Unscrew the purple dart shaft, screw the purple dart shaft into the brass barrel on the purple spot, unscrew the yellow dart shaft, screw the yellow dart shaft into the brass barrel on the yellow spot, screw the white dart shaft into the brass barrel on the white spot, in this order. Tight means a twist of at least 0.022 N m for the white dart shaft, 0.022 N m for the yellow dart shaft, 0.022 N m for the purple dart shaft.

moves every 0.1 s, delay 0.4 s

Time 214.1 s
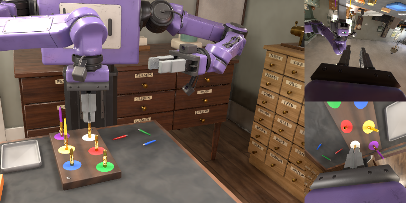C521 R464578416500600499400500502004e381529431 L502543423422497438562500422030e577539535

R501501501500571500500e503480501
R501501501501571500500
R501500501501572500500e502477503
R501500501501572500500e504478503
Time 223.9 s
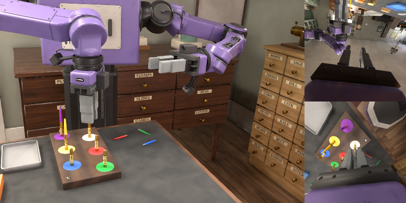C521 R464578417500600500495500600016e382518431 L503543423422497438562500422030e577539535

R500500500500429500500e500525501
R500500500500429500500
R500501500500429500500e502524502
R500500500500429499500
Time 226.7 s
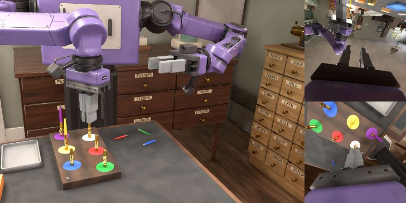C521 R464578416500600500423500564004e381523431 L502543423422497438562500422030e577539535

R500500501501571500500
R500500501501572500500e504478504
R500500501500572500500e505476505
R500500501500572500500
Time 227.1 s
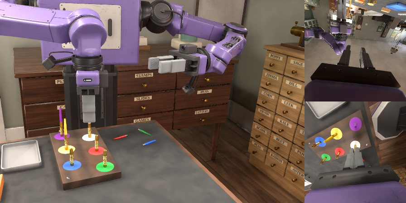C521 R464579416500600499502501600004e382515432 L502543423422497438562500422030e577539535

R501500501500571500500e506477506
R501500500500571500500
R501500500500571500500e508478508
R500500500500571500500
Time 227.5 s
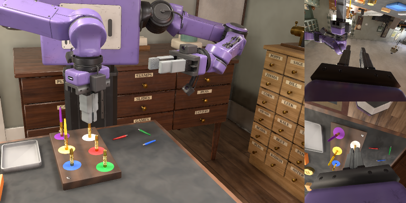C521 R464579416500600500579500561004e384507434 L502543423422497438562500422030e577539535

R500500500500558500500e507481508
R500500500500534500500
R500500500500513500500
hold
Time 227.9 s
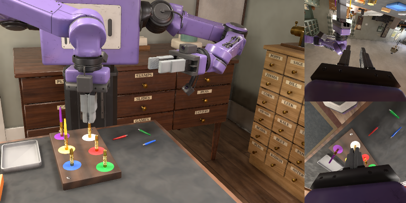C521 R464579416500600500599500487004e386500435 L502543423422497438562500422030e577539535

hold
hold
R500500500500500500520
hold
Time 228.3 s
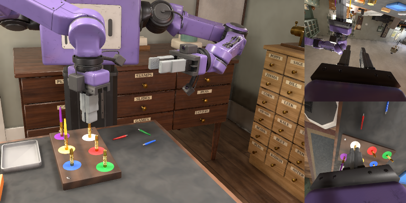C521 R464579417500600500579500439004e388495438 L503543423422497438562500422030e577539535

hold
hold
R500497500
R500491500
R499481500
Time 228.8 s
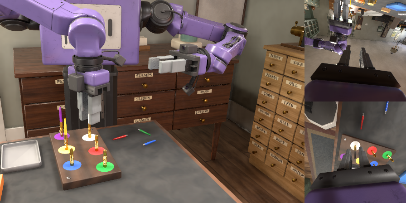C521 R464579417500600500579500439024e388495438 L503543423422497438562500422030e577539535

R499471500e494489505
R495463503500500500503e490485507
R489460507e484482510
R480460513500500500506e476479513
R472461518e468479515
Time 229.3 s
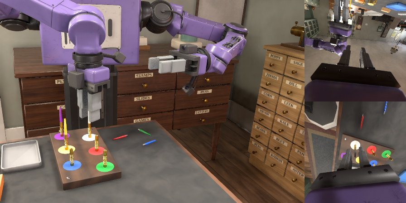C521 R464574416500600500579500439024e387492439 L503543423422497438562500422030e577539535

R467463521500500500505e463480517
R465465522e462482518
R469471520e468487517
R476478515e476491513
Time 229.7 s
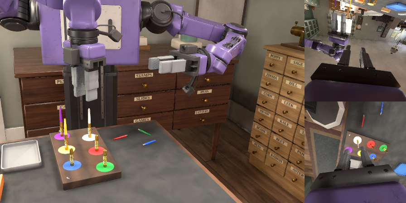C521 R461562419500600500579500439033e382487442 L503543423422497438562500422030e577539535

R485487509
R493494504
R498499502501500501503
hold
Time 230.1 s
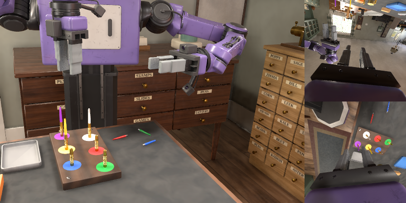C521 R449549427501600499579499439038e369481448 L502543423422497438562500422030e577539535

hold
hold
hold
hold
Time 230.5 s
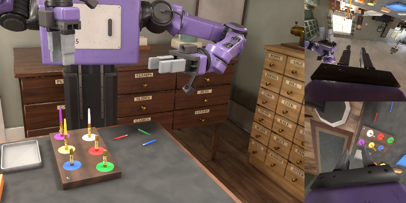C521 R446546429500600500579500439041e365479451 L503543423422497438562500422030e577539535

hold
hold
hold
hold
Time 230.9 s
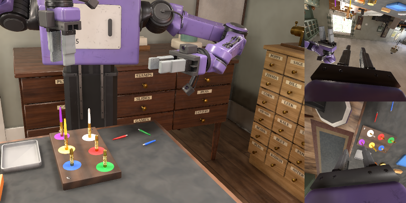C521 R446546429500600500579500439041e365479451 L503543423422497438562500422030e577539535

hold
hold
hold
hold
